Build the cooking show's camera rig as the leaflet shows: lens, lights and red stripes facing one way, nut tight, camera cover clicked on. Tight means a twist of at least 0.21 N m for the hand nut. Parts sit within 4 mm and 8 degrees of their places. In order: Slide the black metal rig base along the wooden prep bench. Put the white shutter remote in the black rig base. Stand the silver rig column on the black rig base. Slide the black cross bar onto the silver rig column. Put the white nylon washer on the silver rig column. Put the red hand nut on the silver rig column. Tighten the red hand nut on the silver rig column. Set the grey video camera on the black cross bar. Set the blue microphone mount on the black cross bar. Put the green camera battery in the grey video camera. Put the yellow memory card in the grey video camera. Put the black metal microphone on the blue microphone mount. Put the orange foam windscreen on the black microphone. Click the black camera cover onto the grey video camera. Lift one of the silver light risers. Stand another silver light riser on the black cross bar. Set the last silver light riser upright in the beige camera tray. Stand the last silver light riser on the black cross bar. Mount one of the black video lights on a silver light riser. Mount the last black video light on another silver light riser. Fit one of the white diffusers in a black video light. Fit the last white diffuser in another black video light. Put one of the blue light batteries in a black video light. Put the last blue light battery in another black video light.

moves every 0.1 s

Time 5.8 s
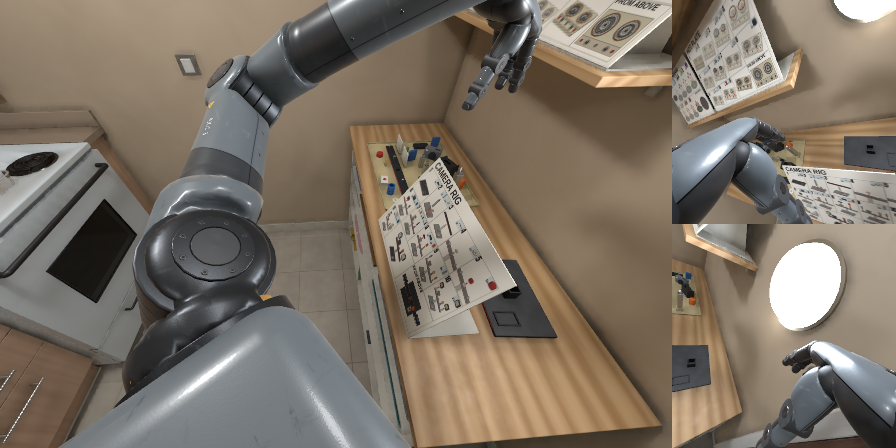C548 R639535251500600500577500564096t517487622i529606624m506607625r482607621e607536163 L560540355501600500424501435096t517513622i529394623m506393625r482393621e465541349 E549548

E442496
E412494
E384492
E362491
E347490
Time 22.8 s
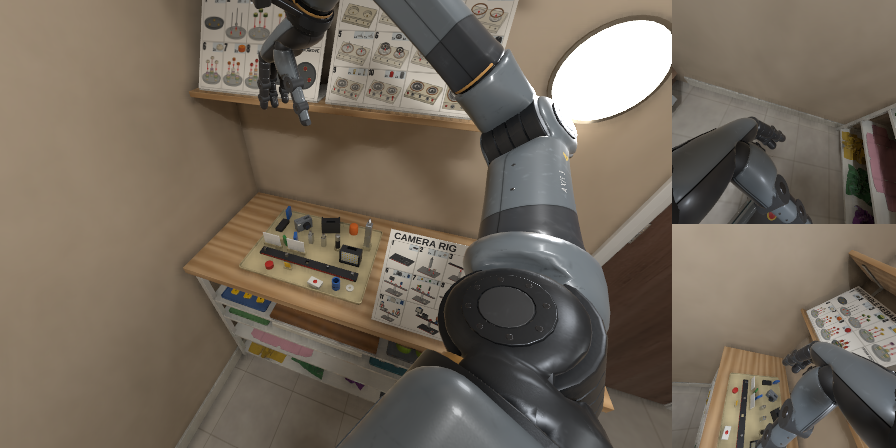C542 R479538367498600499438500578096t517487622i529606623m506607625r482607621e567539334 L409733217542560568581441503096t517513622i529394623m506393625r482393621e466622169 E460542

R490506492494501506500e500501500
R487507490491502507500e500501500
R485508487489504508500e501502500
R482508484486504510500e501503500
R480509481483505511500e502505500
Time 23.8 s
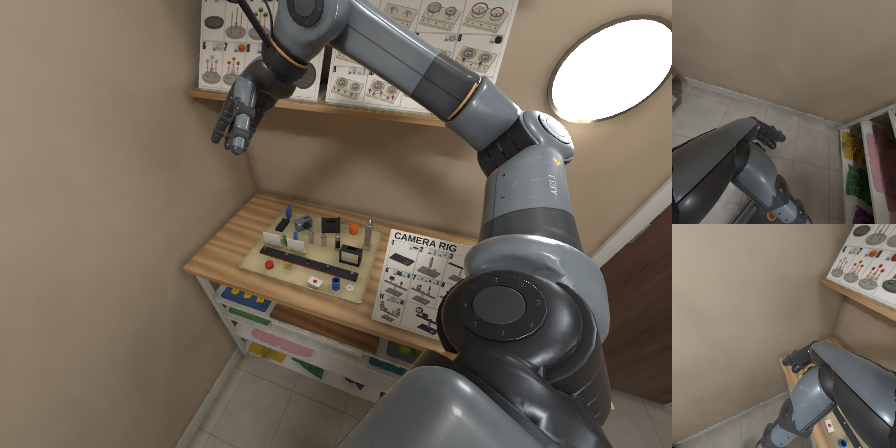C542 R457544346456572447451530582096t517487622i529606623m506607625r482607621e568544334 L409733217542560568581441503096t517513622i529394623m506393625r482393621e466622169 E460542

R478499478462515511500e502508500
R479497481459516510500e504508499
R480496486455518508500e504509499
R482494492451520506500e504510499
R483494498448521505500e504509498
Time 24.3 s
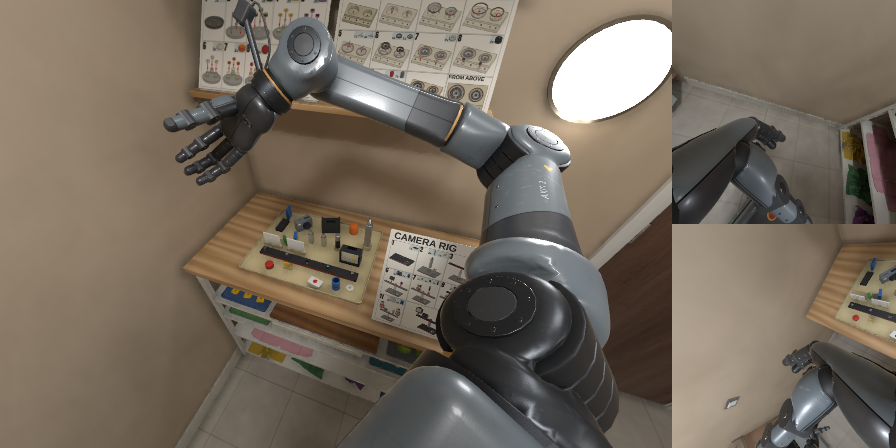C542 R445540337426509433464579550096t517487622i529606623m506607625r482607621e570549334 L409733217542560568581441503096t517513622i529394623m506393625r482393621e466622169 E460542

R484496506446522503500e505508498
R486499513444522501500e505510499
R487502519442522499500e504507499
R489507524441523498500
R492511526441524498500
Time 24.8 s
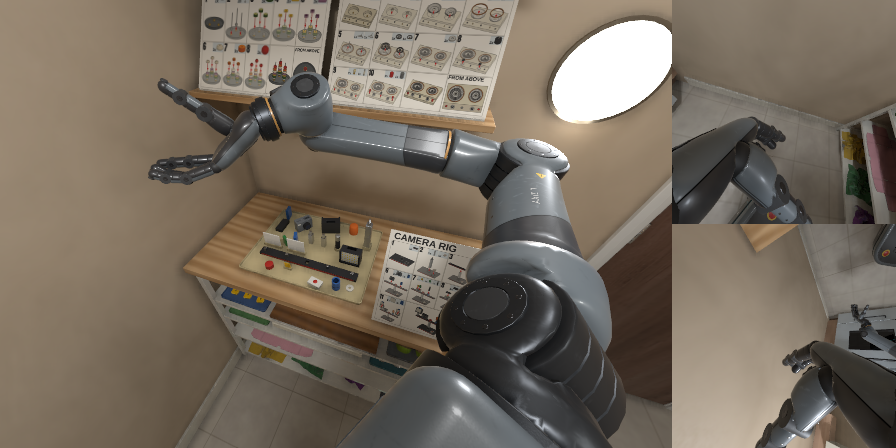C542 R436539347408461492465588466096t517487622i529606623m506607625r482607621e572553333 L409733217542560568581441503096t517513622i529394623m506393625r482393621e466622169 E460542

R494516527441524498500
R497520527442524498500
R500523526442524499500
R502526523443524500500
R505530520445525501500
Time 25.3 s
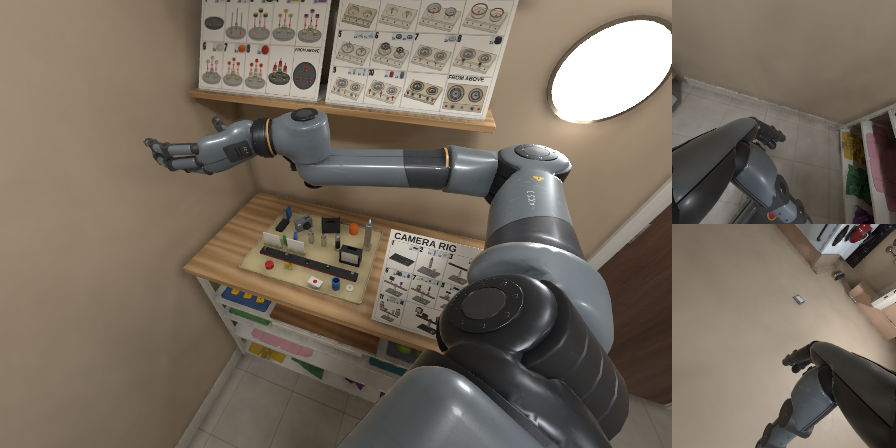C542 R436552365423496563437518424096t517487622i529606623m506607625r482607621e573554333 L409733217542560568581441503096t517513622i529394623m506393625r482393621e466622169 E460542

R508532517447526502500e501503500
R511534514448527504500e502501500
R513535511450528505500e501500500
R515536508452530505500e500500501
R519540506454532505500e501500500
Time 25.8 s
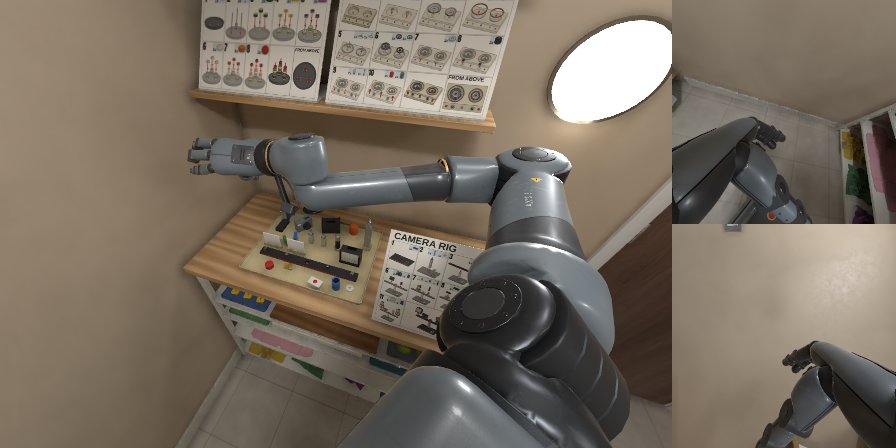C542 R443573372457561567411457483096t517487622i529606623m506607625r482607621e573555332 L409733217542560568581441503096t517513622i529394623m506393625r482393621e466622169 E460542

R522541504457533506500e502501499
R524540502461534506500e501502500
R527540500464536505500e500501501
R530540498468537503500e500501500
R532538496472537502500e500503500
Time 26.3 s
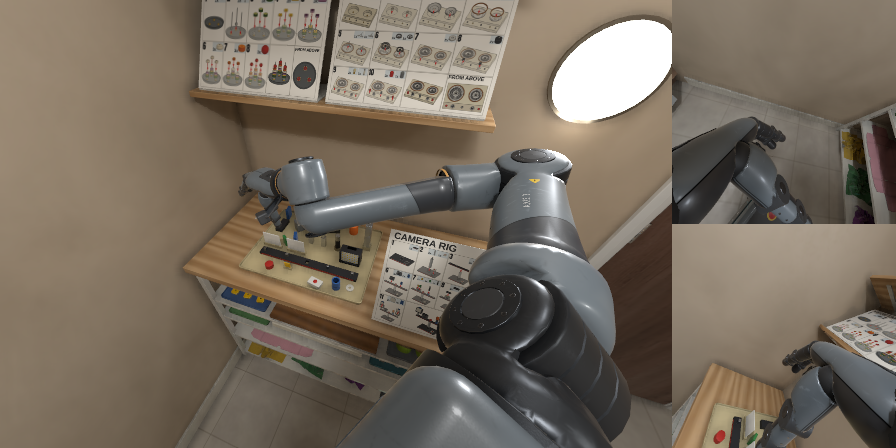C542 R458597371480594528436466569096t517487622i529606623m506607625r482607621e574555332 L409733217542560568581441503096t517513622i529394623m506393625r482393621e466622169 E460542

R533536494477537502500e500503500
R534533492480536500500e500503500
R535530492484535499500e500503500
R535526491487533498500e500502500
R535523490490531497500e500502500
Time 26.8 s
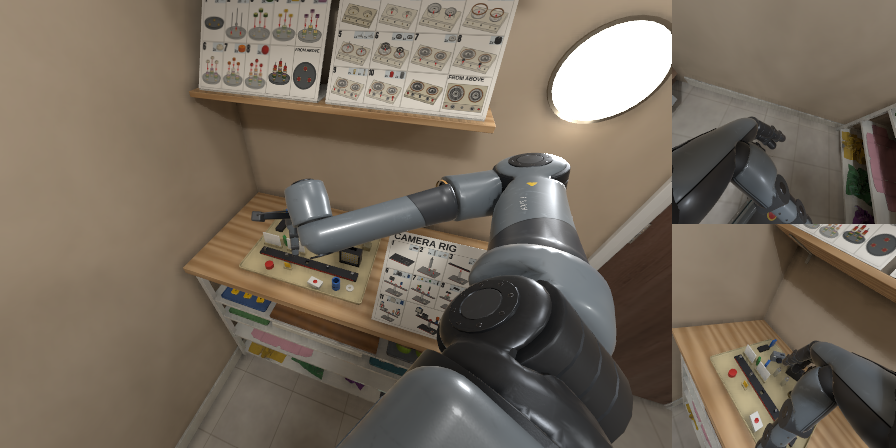C542 R478615366487599503497496600096t517487622i529606623m506607625r482607621e575557331 L409733217542560568581441503096t517513622i529394623m506393625r482393621e466622169 E460542

R533519489493528496500e500502500
R531515490495525495500
R529512490497523495500
R526510490498520495500 L500500500
R522508492499517495500
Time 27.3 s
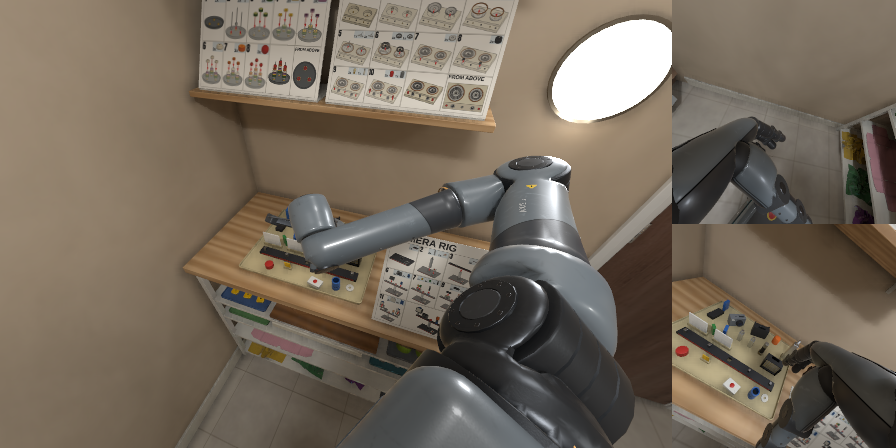C542 R495624360495600499543504590096t517487622i529606623m506607625r482607621e576558331 L409732217542560568581441503096t517513622i529394623m506393625r482393621e466622169 E460542

R519505493500515495500
R516503494500512496500e498499501
R513502495500509497500
R509501496501506497500
R506501497501504498500
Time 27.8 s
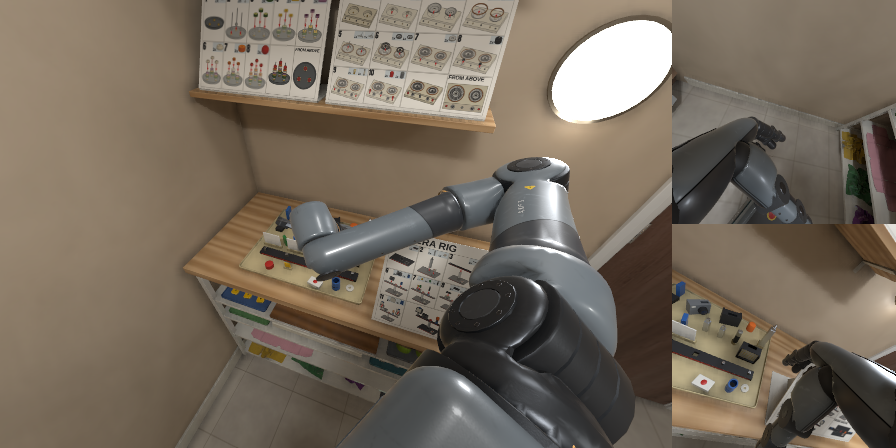C542 R503626356501600500562500579096t517487622i529606623m506607625r482607621e576558331 L409733217542560568581441503096t517513622i529394623m506393625r482393621e466622169 E460542

R503501499500502499500
hold
hold
hold
B503500498
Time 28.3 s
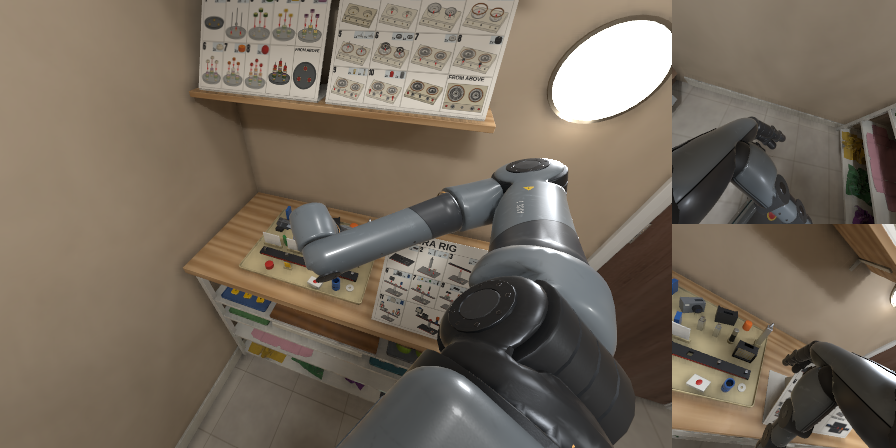C542 R504626356502600500563499578096t517487622i529606623m506607625r482607621e576559331 L409733217542560568581441503096t517513622i529394623m506393625r482393621e466622169 E460542

B512500493
B524500485
B536499478
B546499472
L498501504 B554498468
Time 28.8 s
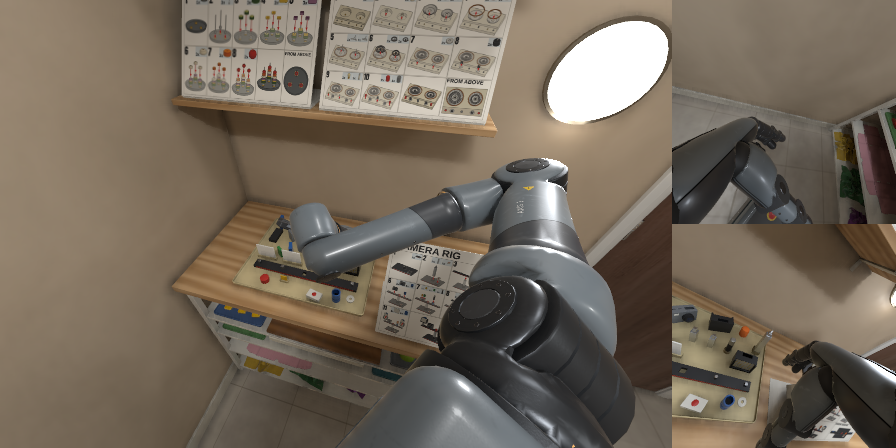C542 R504626356502600500563499578096t517487622i529606623m506607625r482607621e576559330 L409733217541560568581441503096t517513622i529394623m506393625r482393621e469622167 E460542

R499501503 B560498465
R501500501 B563498463
B563498464
B561498464
B556498468
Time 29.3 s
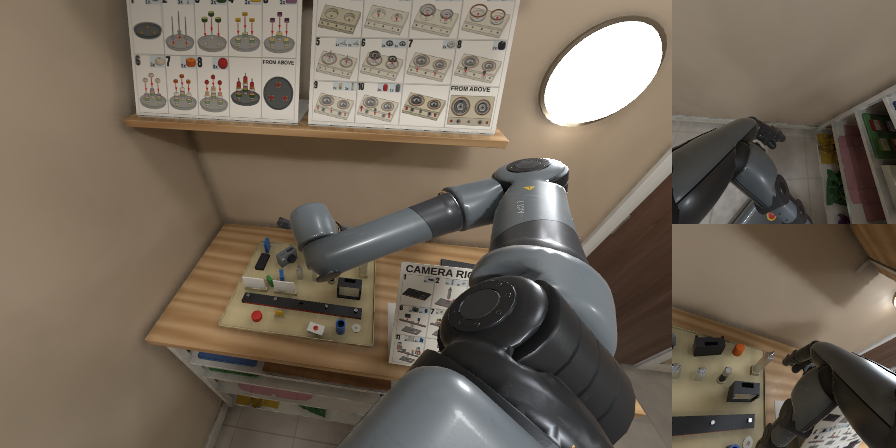C542 R505626356502600499563499578096t517487622i529606623m506607625r482607621e577559329 L409733217542560568581441503096t517513622i529394623m506393625r482393621e469622166 E460542

B548498473
B539499479
B528499486
R502498496 L502499497 B516500492
hold
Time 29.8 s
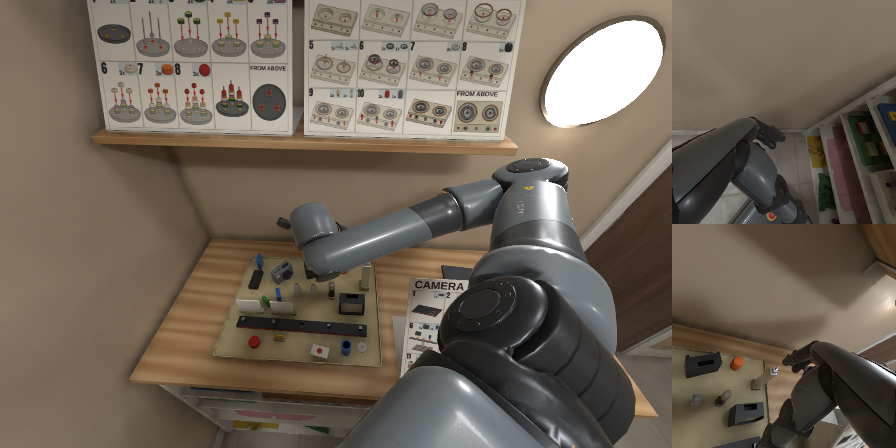C542 R505626356502600499563499578096t517487622i529606623m506607625r482607621e577559329 L410733216542560568581441503096t517513622i529394623m506393625r482393621e467622168 E460542

hold
hold
hold
L499500501
hold
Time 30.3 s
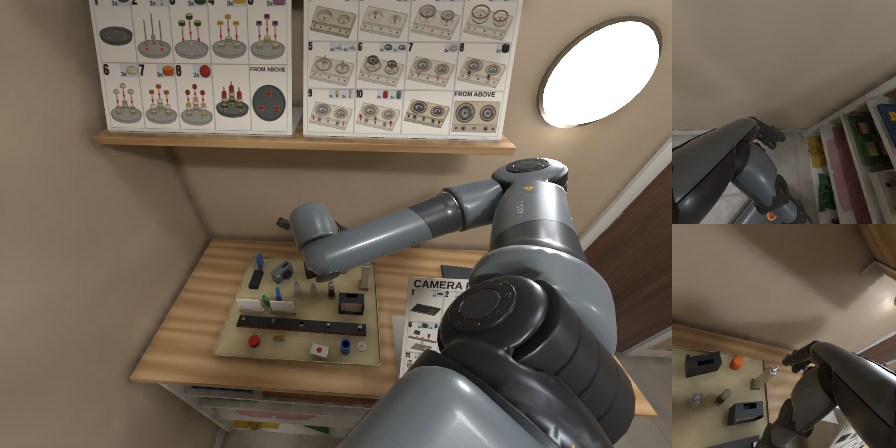C542 R504626356502600500563499578096t517487622i529606623m506607625r482607621e576559331 L409733217542560568581441503096t517513622i529394623m506393625r482393621e466622169 E460542

hold
hold
hold
hold
R500502501 L500502500
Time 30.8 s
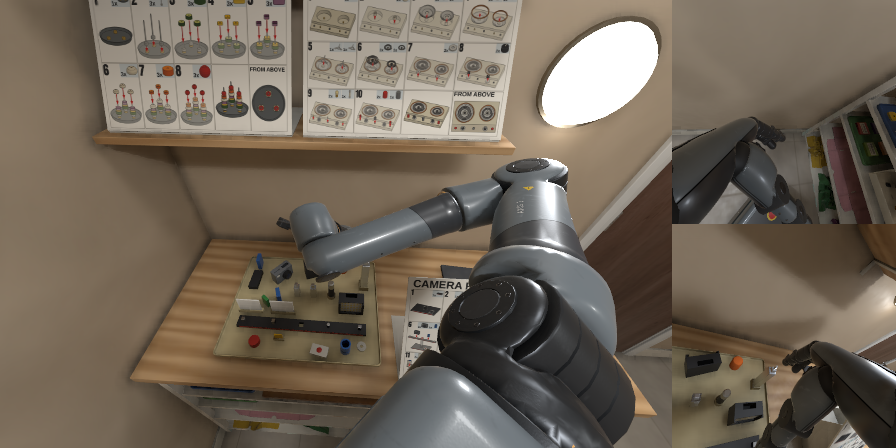C542 R504626356502600500563499578096t517487622i529606623m506607625r482607621e576559331 L409733217542560568581441503096t517513622i529394623m506393625r482393621e466622169 E460542

R500508501e500508500 L500508501e500508500
R500516500e500516500 L499515501e501516500
R500519499e500520500 L500519500e501520499
R500516500e500518500 L500517499e501518499
R500510500 L500510500e501511500
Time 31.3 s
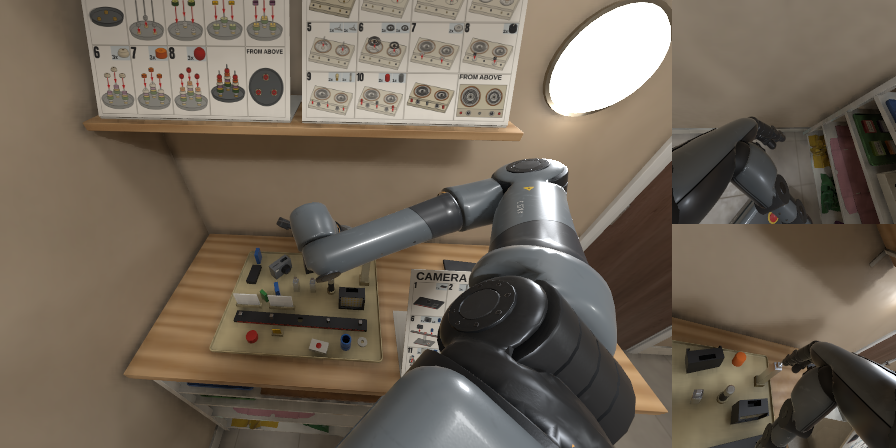C542 R504626356502600499563499578096t517487622i529606623m506607625r482607621e576558331 L409733217542560568581441503096t517513622i529394623m506393625r482393621e466622169 E460542

L500503500
hold
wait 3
Rr500499500
Rr502480501
Rr504448488
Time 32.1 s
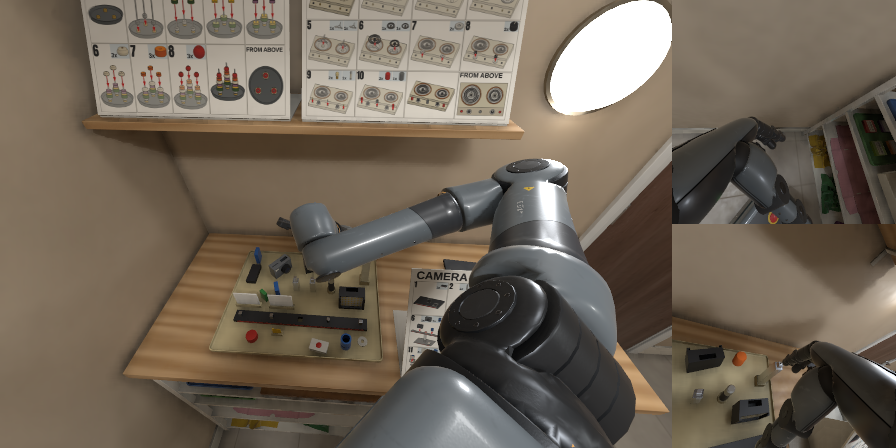C542 R504626356502600500563499578096t517487622i529606623m506607625r482602622e576559331 L409733217542560568581441503096t517513622i529394623m506393625r482393621e466622169 E460542

Rr505437459
Rr503456448
Rr501484459
hold
hold
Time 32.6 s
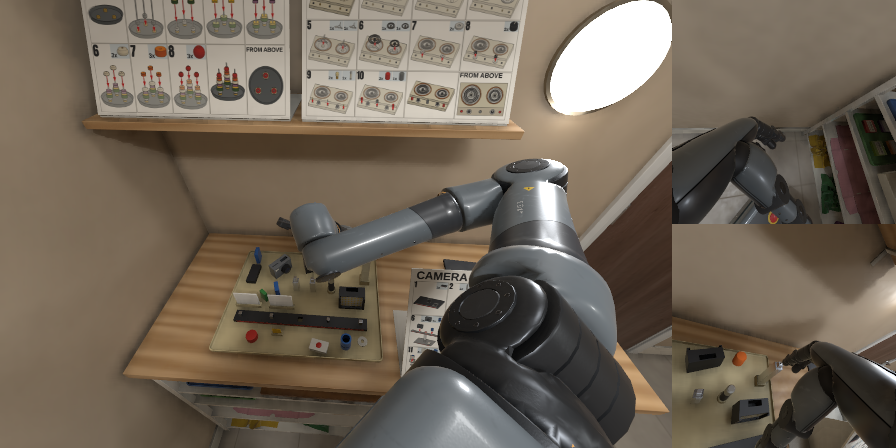C542 R504626356502600500563499578096t517487622i529606623m506607625r487540569e576559331 L409733217542560568581441503096t517513622i529394623m506393625r482393621e466622169 E460542

R507501501500502500500t500502501i500498501m500497500r500500498
R515503503499504499500t500508502i499492501m500492500
R524505505499506499500t500511502i499489501m500488500
R532508506499508499500t500513501i499488500m500488500
R539511507499509498500i499489500m500488500
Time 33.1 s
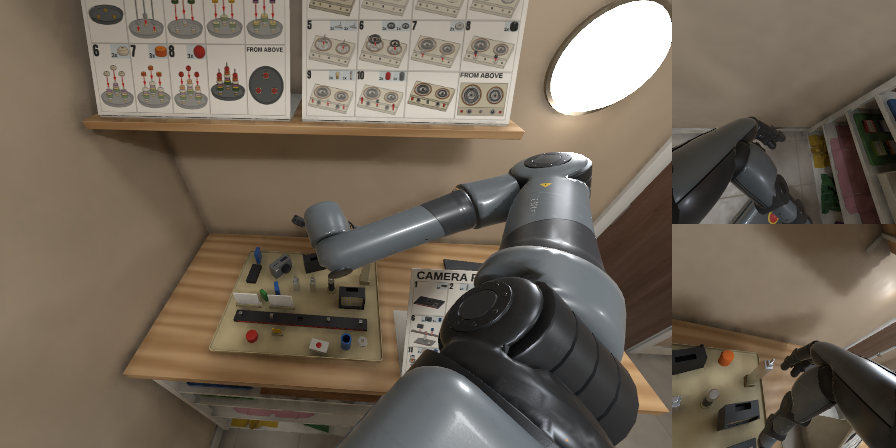C542 R514628358503600498569499572082t517496624i528594625m506596625r487540567e581554327 L409733217542560568581441503096t517513622i529394623m506393625r482393621e466622169 E460542

R544513508498510498500t500506500i499488500m500488500
R547514509498512498500i499488500m500488500
R548515510498512498500t500503498i500495500m500495500
R548515510498512498500t500508499i500496500m500495500
R548514509498512498500t500510500
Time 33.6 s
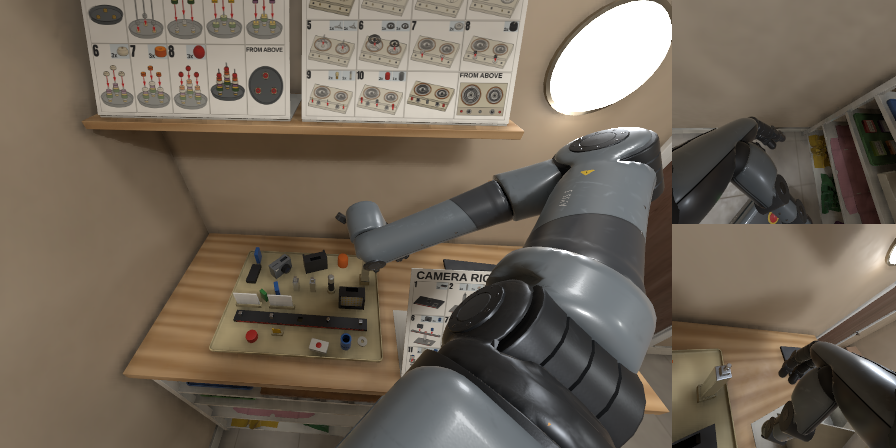C542 R540636363505600493583499555059t517506624i527581625m506582625r487540567e588543320 L409733217542560568581441503096t517513622i529394623m506393625r482393621e466622169 E460542

R548514509498512498500t500508500i499493499m500493499r500500499
R547515510498511499500t500501500i500499500m500499500r500500499
R548515510497511499500t500504500i500499500m500498500
R548514510497512499500t500501500i500503501m500502501r500500501
R548514509498512499500i500502500m500501500r500500501
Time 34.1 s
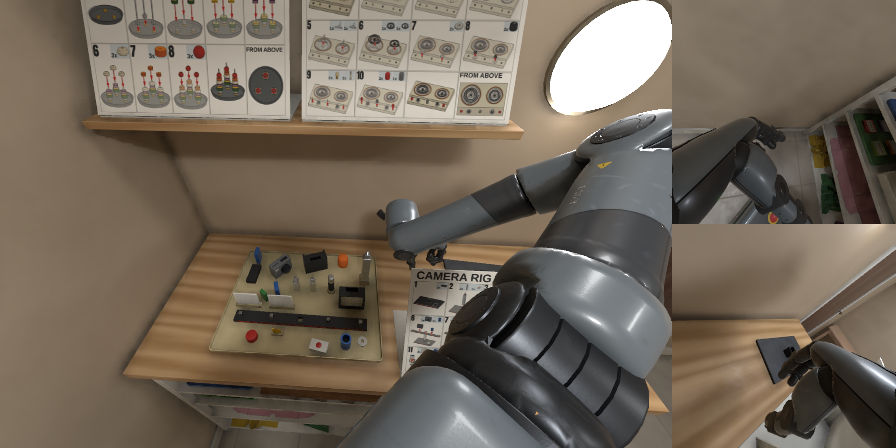C542 R567644368505599487593500536048t517514624i526578625m506578625r487540566e590537316 L409733217542560568581441503096t517513622i529394623m506393625r482393621e466622169 E460542

R548514509498512498500i500501500
R548514510498512499500
R548515510498511499500
R548515510498511499500
R548515509497512499500
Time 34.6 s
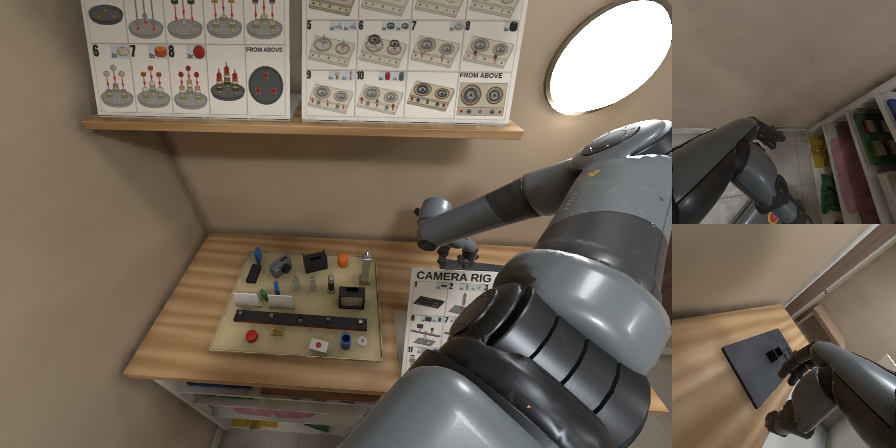C542 R593652372503598482599499514049t517514624i527579625m506579624r487540567e590541317 L409733217542560568581441503096t517513622i529394623m506393625r482393621e466622169 E460542

R548515509497512499500
R547514510498511499500
R546514510498511499500
R544513509498510500500e494527508
R537511507499509500500
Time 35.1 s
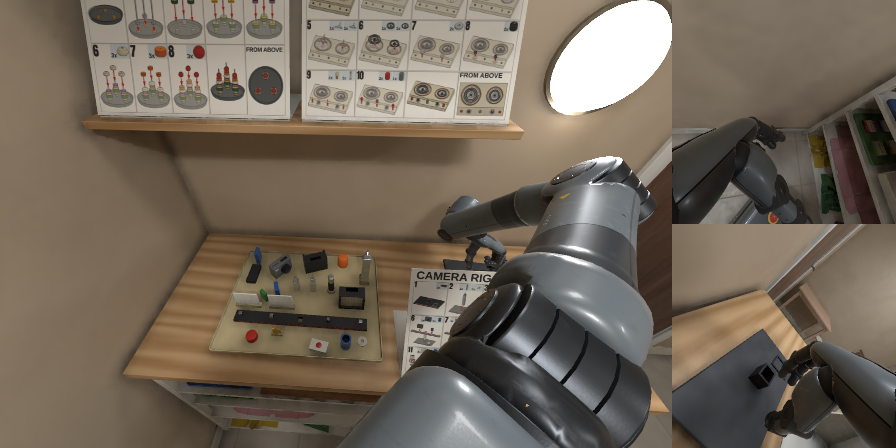C542 R619660377498597476600500492049t517514624i527579625m506579624r487540567e589555320 L409733217542560568581441503096t517513622i529394623m506393625r482393621e466622169 E460542

R529508507499507499500
R520506504499504499500
R511503502500502499500
R506501501500501499500
R503501500500501500500
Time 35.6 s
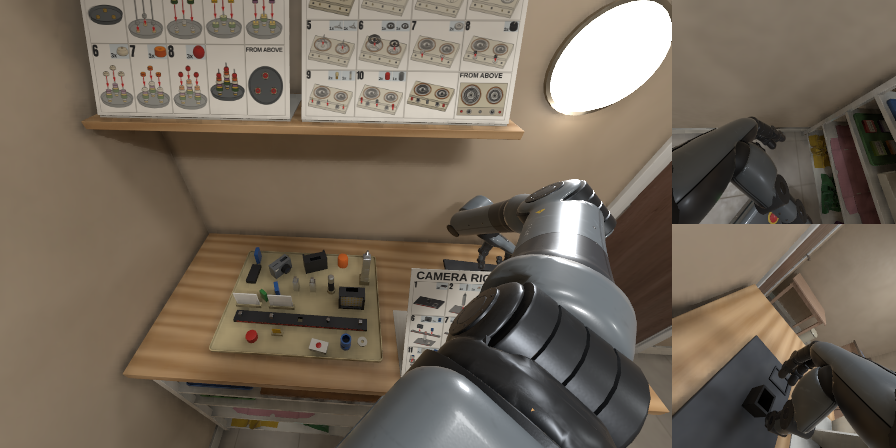C542 R629663379497597475599499484049t517514624i527579625m506579624r487540567e587564322 L409733217542560568581441503096t517513622i529394623m506393625r482393621e466622169 E460542

hold
hold
hold
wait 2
R499506500
R498512500
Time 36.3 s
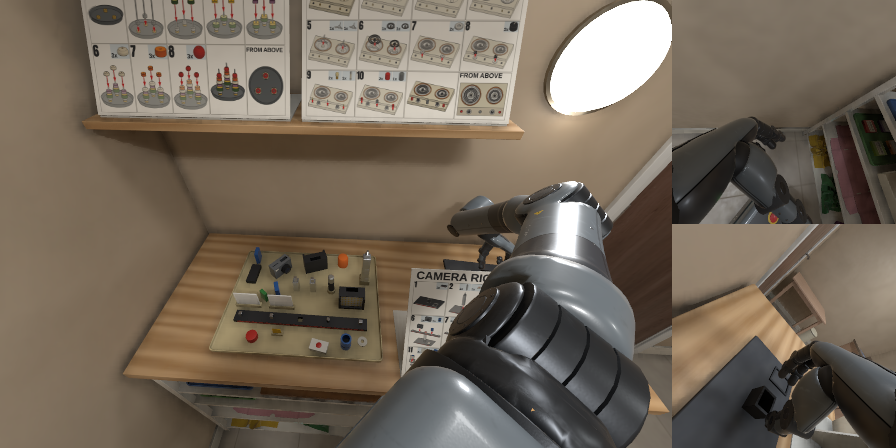C542 R630664379496597475599499483049t517514624i527579625m506579624r487540567e586565322 L409733217542560568581441503096t517513622i529394623m506393625r482393621e466622169 E460542

R497519500501500500500
R498523500
R499522499
R499515500
R499507500
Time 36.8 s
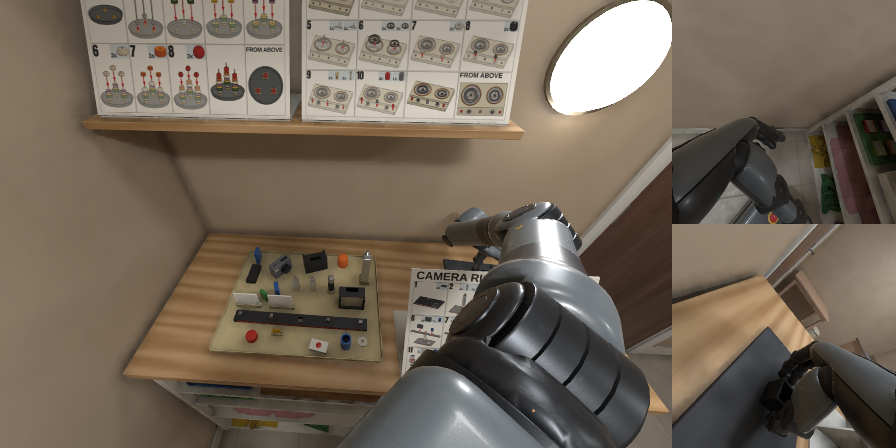C542 R629674379496597475599500483049t517514624i527579625m506579624r487540567e582575323 L409733217542560568581441503096t517513622i529394623m506393625r482393621e466622169 E460542

R500502500500499499500
hold
Rt500503500i500497500m500497500
Rt500505500i500495500m500495500
hold
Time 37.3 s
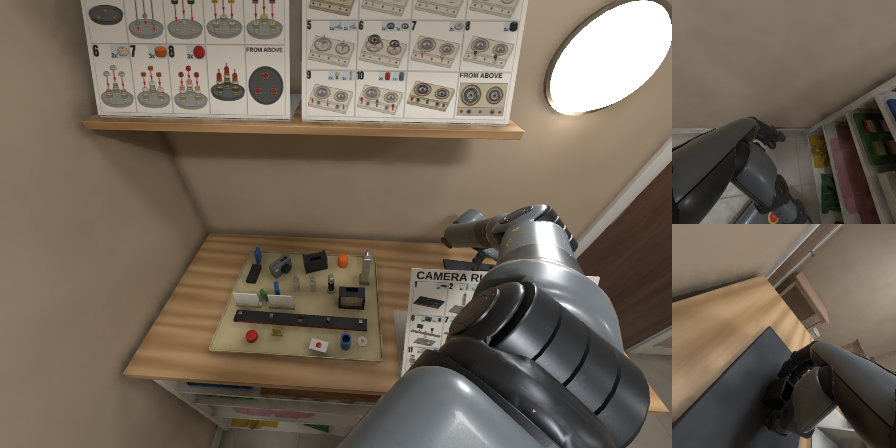C542 R629675379497597475599499484045t517516624i526577625m506577624r487540567e582576323 L409733217542560568581441503096t517513622i529394623m506393625r482393621e466622169 E460542

Rt500505500i500495500m500495500
Rt500504500i500495500m500495500
Rt499504500i500495500m500495500
Rt499504500i500495500m500495500
Rt500505500i500495500m500495500
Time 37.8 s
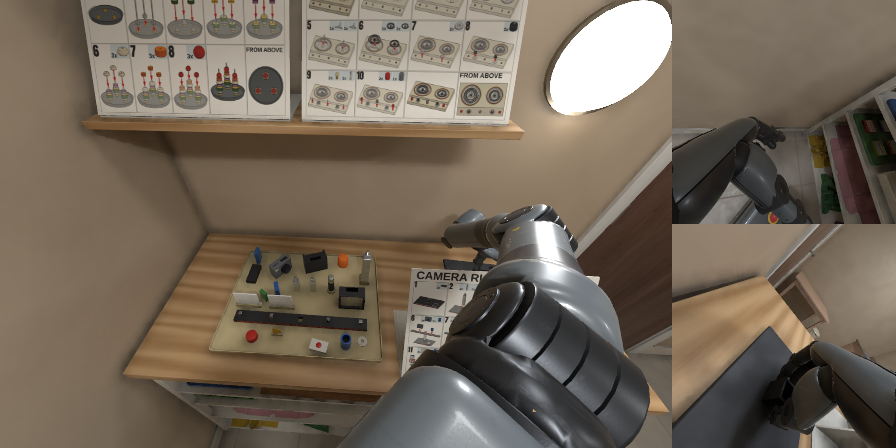C542 R629675379497597475599499484032t517522624i526570625m506570625r487540567e582576323 L409733217542560568581441503096t517513622i529394623m506393625r482393621e466622169 E460542

Rt500501500i500499500m500501500
Rt501515496i499493498m500494497r500500498
Rt503530490i499486495m500487494r500500497
Rt505540483i498480493m500480492
Rt505538484r500500497
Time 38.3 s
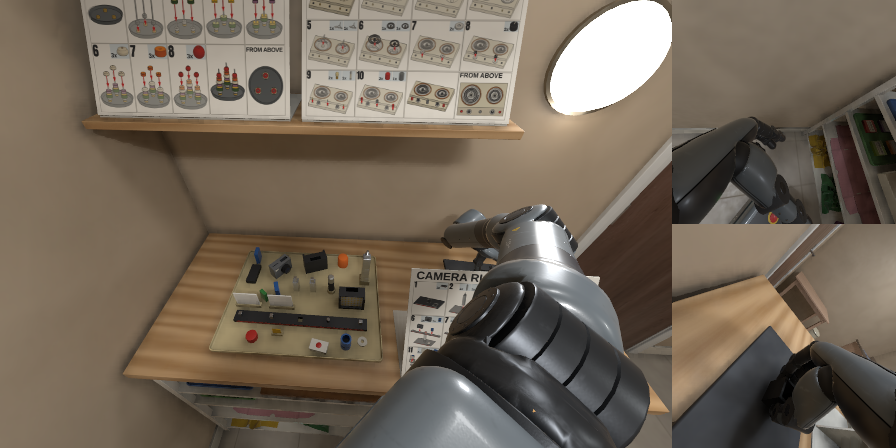C542 R629675379497597475599499484027t516525623i525568624m506568624r487540564e582576323 L409733217542560568581441503096t517513622i529394623m506393625r482393621e466622169 E460542

Rt505538484i498479493m500480492r500500497
Rr500500497
Rr500500497
hold
R500499500r500500497
R500496500
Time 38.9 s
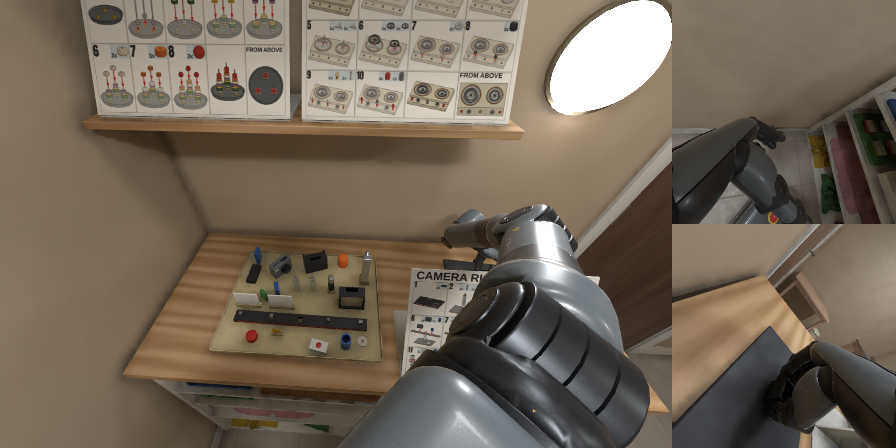C542 R629675379497597475599499484027t516525623i525568624m506568624r487540560e582576323 L409733217542560568581441503096t517513622i529394623m506393625r482393621e466622169 E460542

R500492500
R498492500500498500500r500501499
R494492499501495500500
R488492498501493500500
R482493496500492500500t504538483r500501499
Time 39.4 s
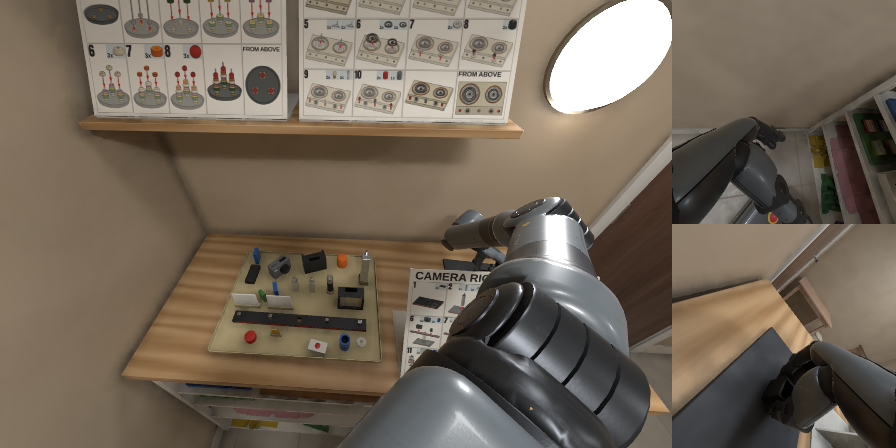C542 R626675378499597475600499491026t518527623i526570625m506569625r487541558e584571321 L408732216541560568581442503096t517513622i529394623m506393625r482393621e465622168 E460542

R474493495500491501500
R468493495500492501500
R467493495501493501500 L497502497
R470493496501493500500
R475493497500494500500
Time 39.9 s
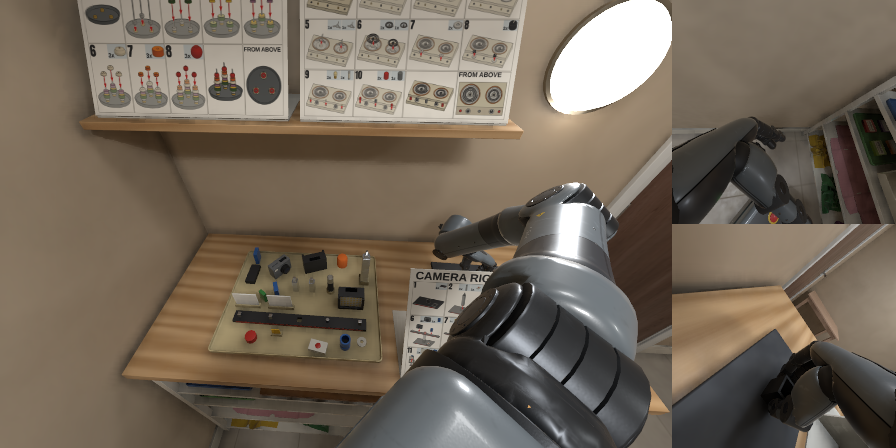C542 R616675376502597475600499503026t520528623i526572625m506570625r487542557e587564320 L409732216541560568581441503096t517513622i529394623m506393625r482393621e466622168 E460542

R480493497500495501500 L499501499
R484493497501496501500
R488493497 L498502500
R491493498
L498501499
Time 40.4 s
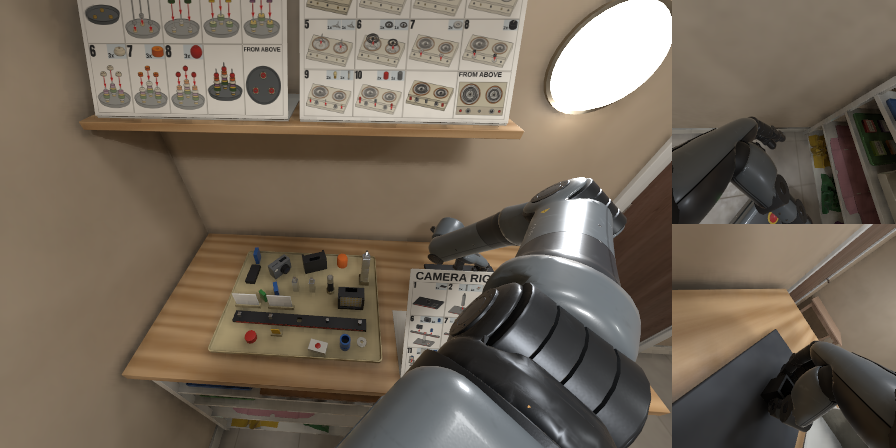C542 R610675375504597476600499509026t521529623i526572625m506570625r487542557e587562320 L408733217541560568581441503096t517513622i529394623m506393625r482393621e465622168 E460542

hold
hold
hold
R491493499
R487493498500498501500
R482493496
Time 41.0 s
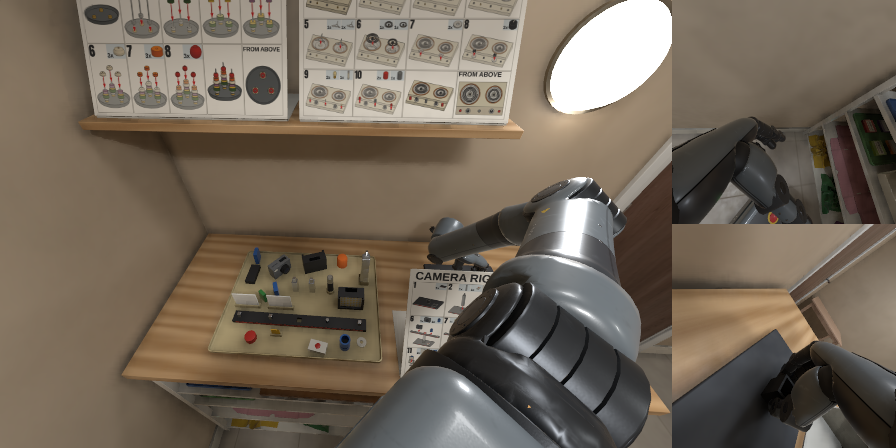C542 R609675374504597475600499510026t521529623i526573625m506570625r487542557e587562320 L408732216541561568581442503096t517513622i529394623m506393625r482393621e465622168 E460542

R477493495501498501500
R474493494501497500500
R475493495
R480493497500498501500
R486493498
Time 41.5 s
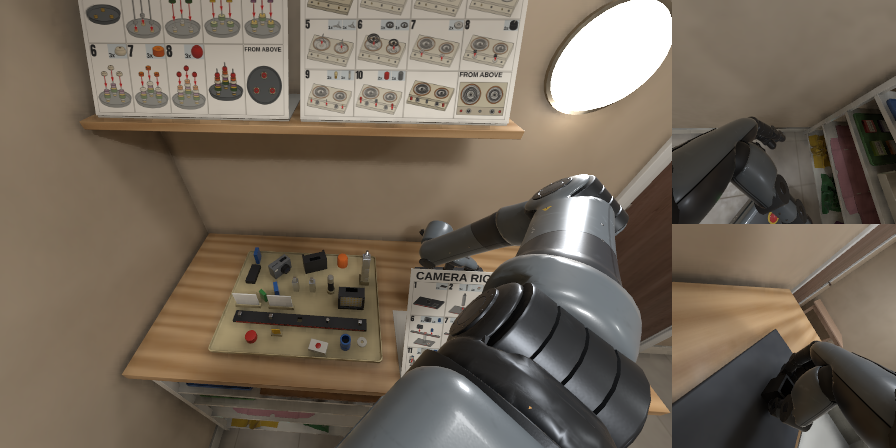C542 R601675372505597476599498512026t521529623i526573625m506570625r487542557e587561320 L409733217541560568581441503096t517513622i529394623m506393625r482393621e465622168 E460542

hold
hold
R496494500501503500500
R498496501501507500500
R500498501500508500500
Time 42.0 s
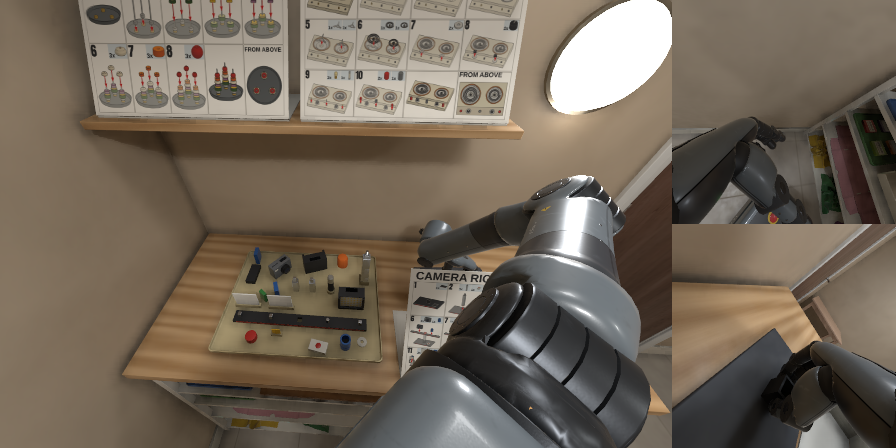C542 R600675373503597476600499508026t519529623i526572625m506570625r487542557e587562321 L409733217541560568581441503096t517513622i529394623m506393625r482393621e466622168 E460542

R502500501500508501500e495505505
R502500501
R500499501500502500500t505537483i498478493m500479491r500501500
hold
hold
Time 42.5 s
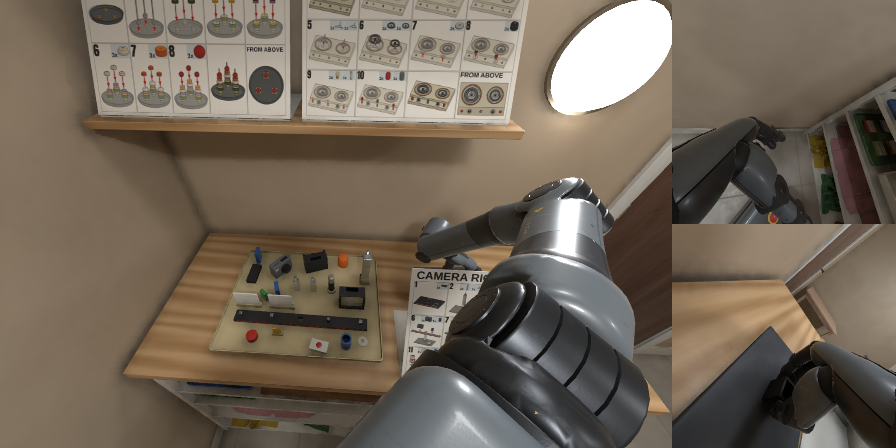C542 R601675373501597475600499500026t517527623i526570625m506570625r486543557e586563322 L409733217542560568581441503096t517513622i529394623m506393625r482393621e466622169 E460542

R500499500t507538483m500480492
hold
Rt505529489i499484496m500484494
Rt501511498i500495499m500494499
Rt500499500i500501500m500501500
Rt500499500
Rt500499500i500502500m500502500
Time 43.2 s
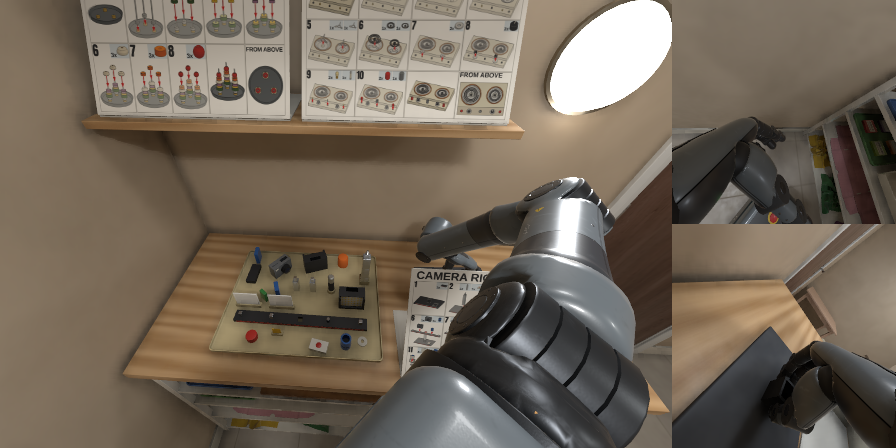C542 R601675374501597475600499500032t517524624i526572625m506571625r486543557e586563322 L409733217542560568581441503096t517513622i529394623m506393625r482393621e466622169 E460542

Rt500499500i500502500m500502500
Rt500494500i501505500m500506500r500499501
Rt500490500i501508500m500508500r500499505
Rt500492500i500505500m500505500r500497507
Rt500496500r500498507
Rr500499505
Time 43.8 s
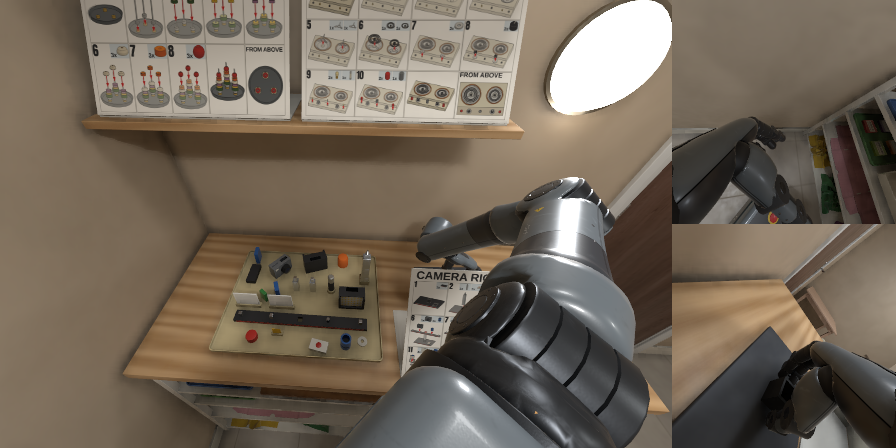C542 R601675374501597475600499500047t517515624i526579625m506578625r487541562e586563322 L409733217542560568581441503096t517513622i529394623m506393625r482393621e466622169 E460542

Rr500500503
R500499500
R500494500r500500501
R500488500
R500481500
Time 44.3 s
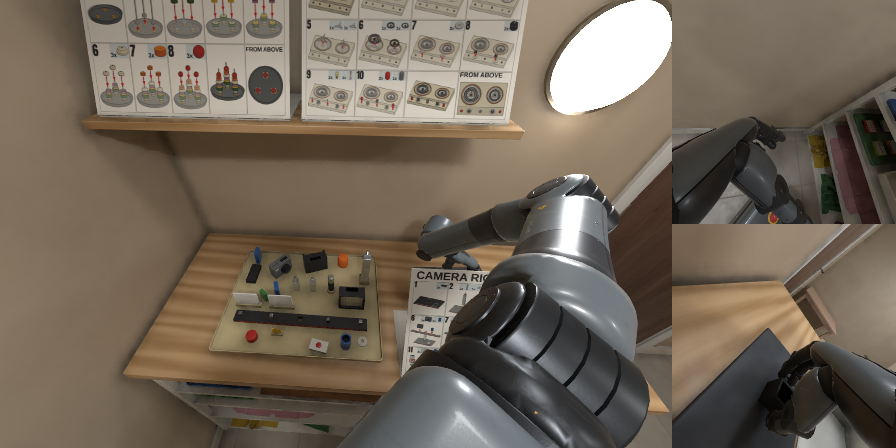C542 R601672374501597475600499500047t517515624i526578625m506578625r487540566e587561322 L409733217542560568581441503096t517513622i529394623m506393625r482393621e466622169 E460542

R500477500
R500479500
R500485499
R500492500
hold
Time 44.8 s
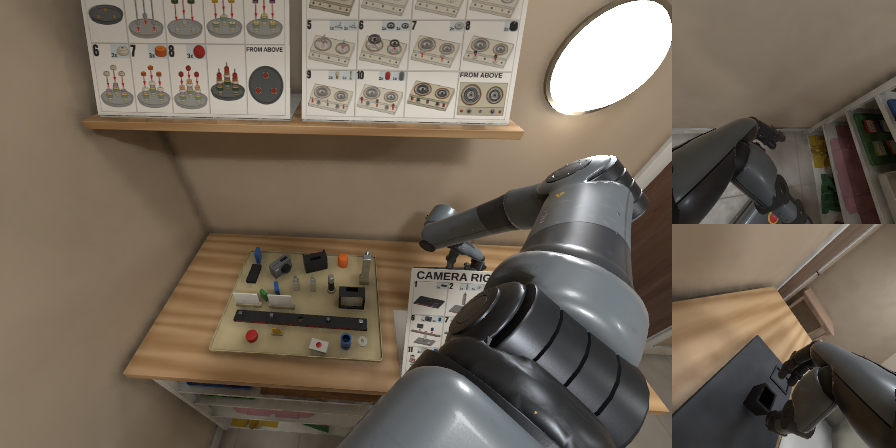C542 R601663374501597476600499500047t517515624i526578625m506578625r487540566e589553321 L409733217542560568581441503096t517513622i529394623m506393625r482393621e466622169 E460542

hold
R500500500
hold
Rt500498501i500504501m500495498
Rt500489501i501512501m500480487
Rt500479500i502521500m500472472
